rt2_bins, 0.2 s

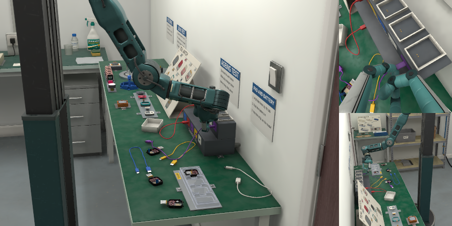R 464 149 114, 13 56 -82, 67 -66 -34, 8, tips 0 -7 147, -18 -11 99, -7 4 148. Base. Camera 294 -1477 775, 1 94 -35, 100 -1 1

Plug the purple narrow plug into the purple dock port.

0 130 128 128 128 128 128 248 128 120 133 128 128 128 128 128 128 128 128 128
